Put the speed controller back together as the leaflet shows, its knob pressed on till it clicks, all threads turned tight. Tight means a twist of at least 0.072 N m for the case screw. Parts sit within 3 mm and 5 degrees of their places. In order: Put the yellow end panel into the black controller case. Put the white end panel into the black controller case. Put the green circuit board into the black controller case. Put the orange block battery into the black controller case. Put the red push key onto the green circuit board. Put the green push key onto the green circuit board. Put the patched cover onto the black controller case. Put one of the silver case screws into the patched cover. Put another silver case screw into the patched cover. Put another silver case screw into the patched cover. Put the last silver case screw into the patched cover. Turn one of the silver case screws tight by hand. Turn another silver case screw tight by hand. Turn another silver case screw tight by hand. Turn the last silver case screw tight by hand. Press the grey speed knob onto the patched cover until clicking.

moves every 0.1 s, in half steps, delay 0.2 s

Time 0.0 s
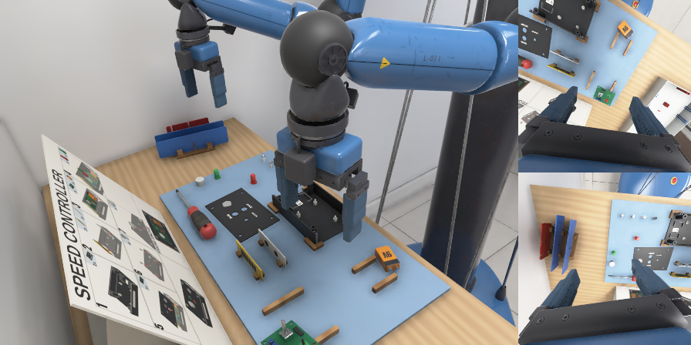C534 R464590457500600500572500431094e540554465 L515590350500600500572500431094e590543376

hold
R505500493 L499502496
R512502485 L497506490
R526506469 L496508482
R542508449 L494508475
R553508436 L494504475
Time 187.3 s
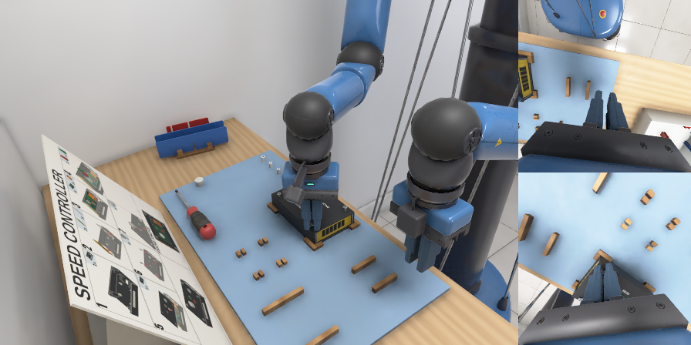C534 R516628387500600500402500519007e551577458 L553618352500600500552500414012e619582392

hold
R500500500500494500500
R500498500500472500500
R500498500500444500500
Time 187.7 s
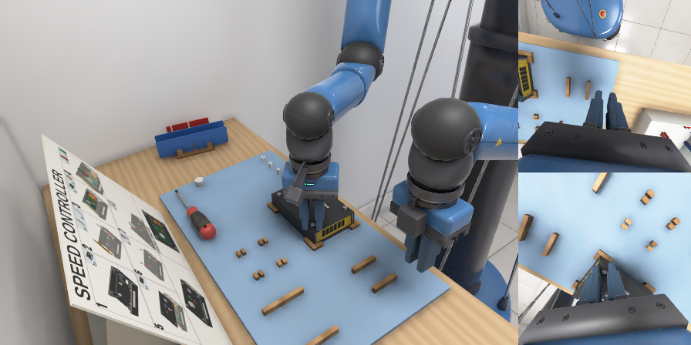C534 R516628387500600500402500519015e551577458 L553618352500600500552500414012e619582392

R502500501500418500500
R502500501500400500500
R500500500500394500500
R500500500498392499500
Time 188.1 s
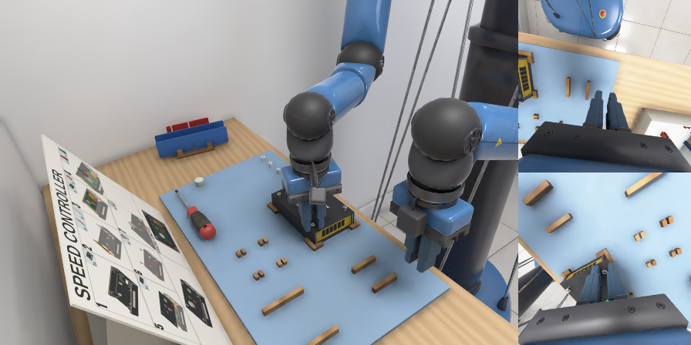C534 R516628387500600501405500470015e551577458 L553618352500600500552500414012e619582392

R500498500498392499500
R500498500500392500500
R500500500500390500500
R500500500500392500500
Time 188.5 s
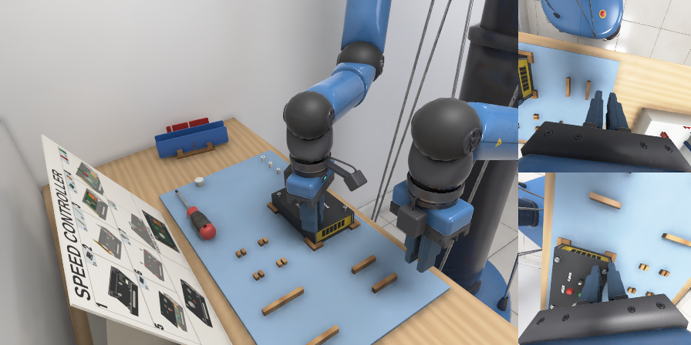C534 R516628387500600500458500409015e551577458 L553618352500600500552500414012e619582392

R500500500500392500500
R500500500500392500500
R500500500500392500500
R500498500500392500500
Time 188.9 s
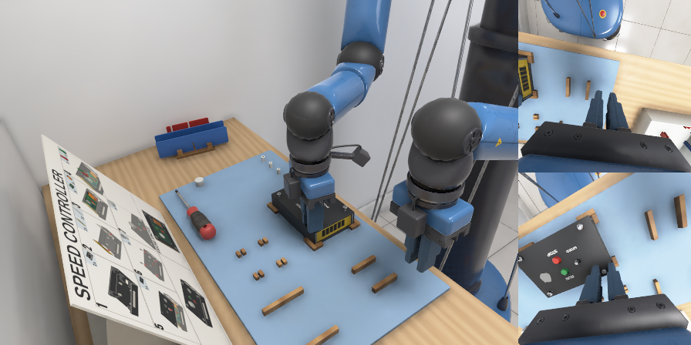C534 R516628387500600500529500404015e551577458 L553618352500600500552500414012e619582392

R500498500500392500500
R500500500500392500500
R500500500500392500500
R502500501500392500500
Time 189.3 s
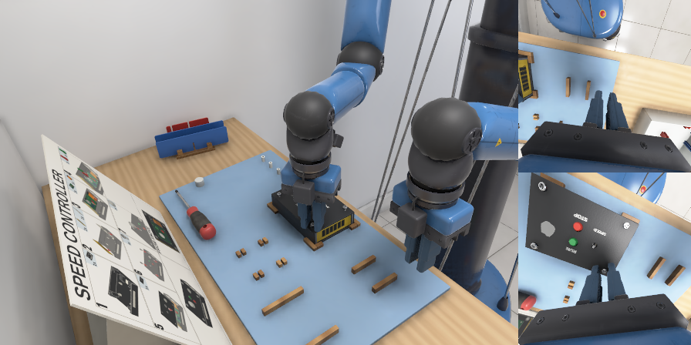C534 R516628387500600500594500466015e551577458 L553618352500600500552500414012e619582392

R502500501500392500500
R500500500500392500500
R500498500500392500500
R499498502500392500500
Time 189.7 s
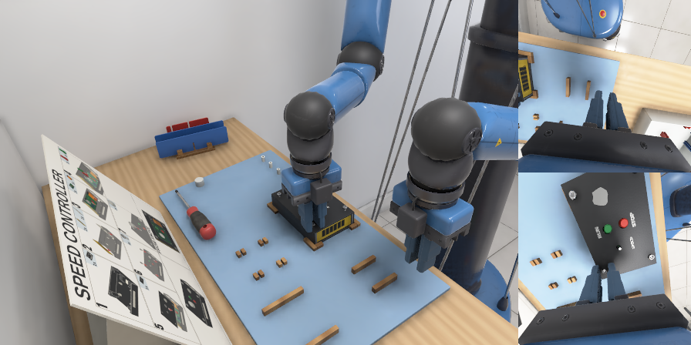C534 R516628387500600500588500547015e551577458 L553618352500600500552500414012e619582392

R500500500500392500500
R500500500500392500500
R500500500498392499500
R500502500498396499500
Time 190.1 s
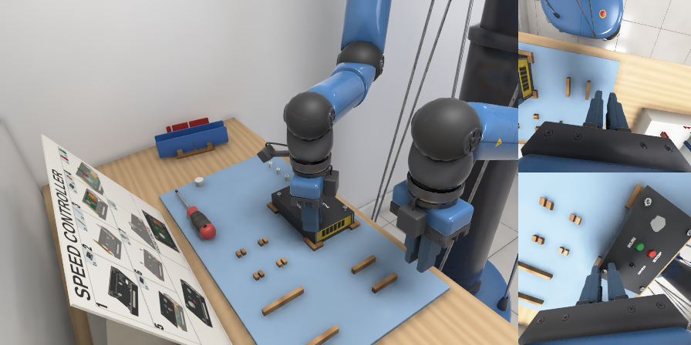C534 R516628387500600500535500594015e551577458 L553618352500600500552500414012e619582392

R500502500500410500500
R502502501500430500500
R500502500500460500500
hold
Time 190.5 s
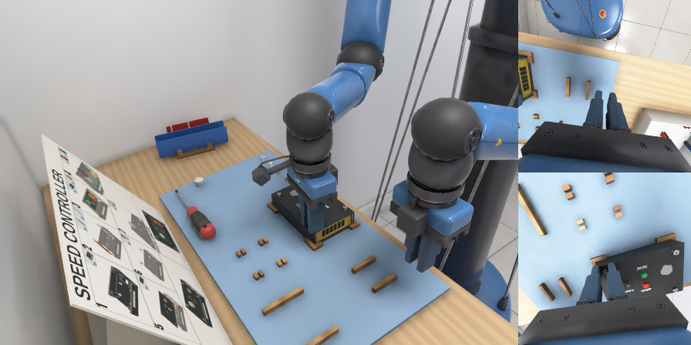C534 R516628387500600500454500589015e551577458 L553618352500600500552500414012e619582392

hold
R500502500500500500491
hold
hold
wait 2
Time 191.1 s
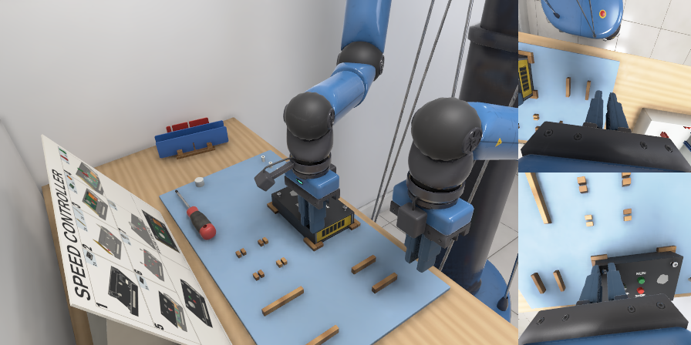C534 R516628387500600500444500583015e551577458 L553618352500600500552500414012e619582392

hold
R500502500500508500500
R500502500500538500497
R500502500500570500500
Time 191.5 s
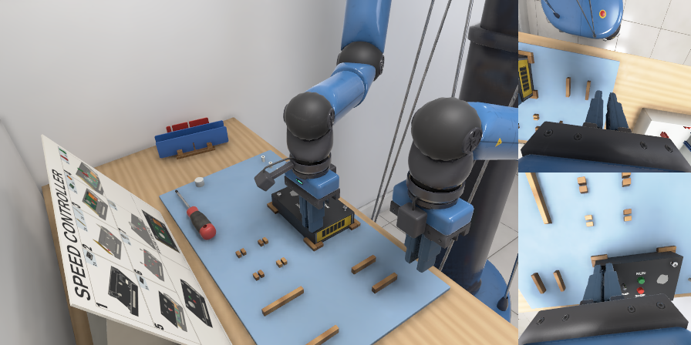C534 R516628387500600500444500583008e551577458 L553618352500600500552500414012e619582392

R500502500500592500500
R500502500500604500500
R500502500500610500500
R500502500500612500500
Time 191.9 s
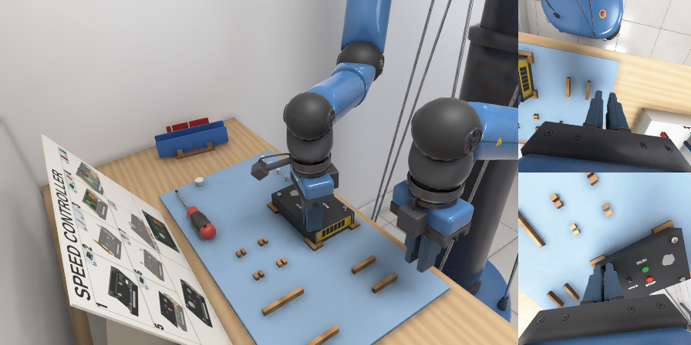C534 R516628387500600500477500597007e551577458 L553618352500600500552500414012e619582392

R500502500500610500500
R500502500500610500500
R500502500500610500500
R500502500500610500500
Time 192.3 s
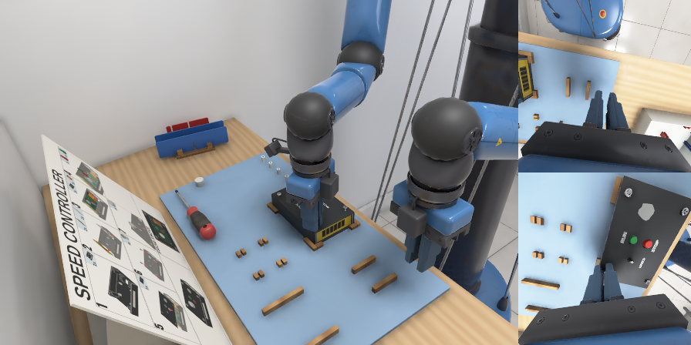C534 R516628387500600500555500583007e551577458 L553618352500600500552500414012e619582392

R500502500500610500500
R500502500500610500500
R500502500500610500500
R500502500500610500500
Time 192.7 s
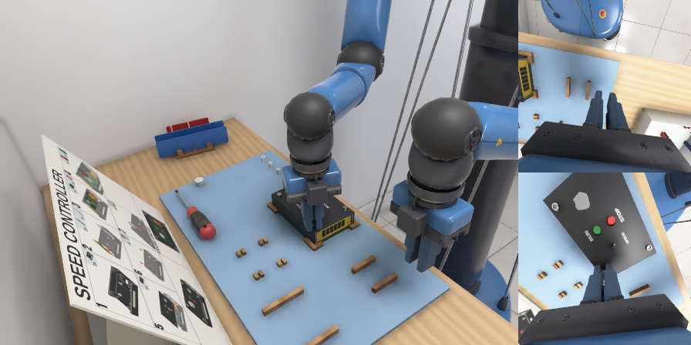C534 R516628387500600500600500505007e551577458 L553618352500600500552500414012e619582392

R500502500500610500500
R500502500500610500500
R500502500500610500500
R500502500500610500500
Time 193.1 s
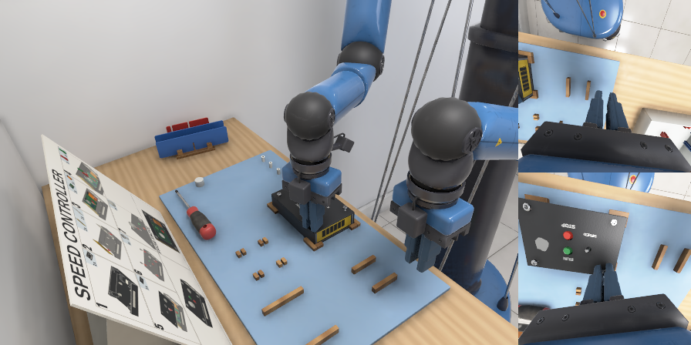C534 R516628387500600500571500429007e551577458 L553618352500600500552500414012e619582392

R500502500500608500500
R500502500500608500500
R500502500500610500500
R500502500500608500500
